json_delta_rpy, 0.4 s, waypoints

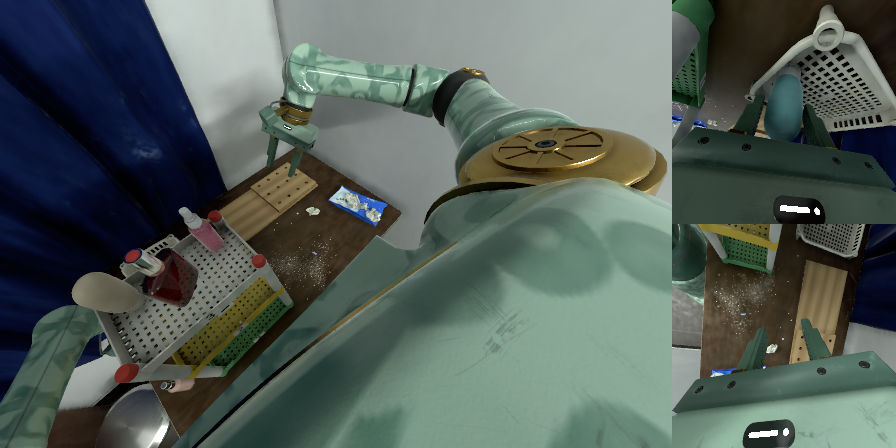R 472 -272 318, 11 43 -90, 89 35 28, 47. L 555 133 70, 24 -52 -82, 90 43 0, 53. Base. Head -47 57. Camera 86 -52 704, 37 -40 -84, -74 -68 0

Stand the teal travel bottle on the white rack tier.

{"right": {"position": {"x": 0.1, "y": 0.0, "z": 0.0}}, "left": {"position": {"x": 0.6, "y": -0.1, "z": 0.0}, "rotation": {"roll": 0.0, "pitch": 0.0, "yaw": 0.2}, "grip": 0.44}}
